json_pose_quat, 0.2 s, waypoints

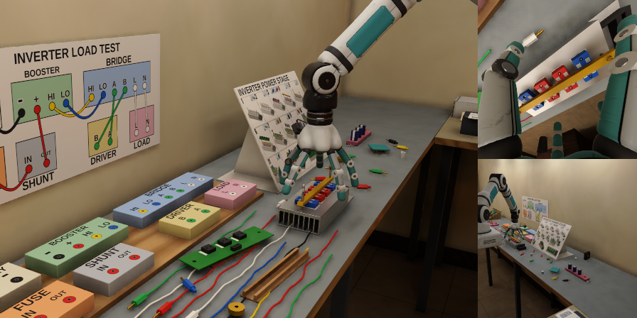R 477 423 80, -8 0 -100, -100 0 8, 158, tips 0 -90 147, 112 -36 129, 52 73 147, -52 73 147, -112 -37 129. Base. Camera 99 1610 523, 43 -85 -30, -89 -46 5
{"arm": {"position": [0.477, 0.423, 0.080], "rotation": [0.028, 0.706, -0.707, -0.025], "gripper": 0.158, "thumb": [0.000, -0.090, 0.147], "index": [0.112, -0.036, 0.129], "middle": [0.052, 0.073, 0.147], "ring": [-0.052, 0.073, 0.147], "little": [-0.112, -0.037, 0.129]}, "base": [0.000, 0.000, 0.000]}

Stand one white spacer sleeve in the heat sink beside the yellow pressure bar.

{"arm": {"position": [0.483, 0.405, 0.099], "gripper": 0.146, "thumb": [0.000, -0.078, 0.147], "index": [0.112, -0.036, 0.130], "middle": [0.047, 0.065, 0.147], "ring": [-0.048, 0.065, 0.147], "little": [-0.112, -0.036, 0.130]}, "base": [0.000, 0.001, 0.000]}
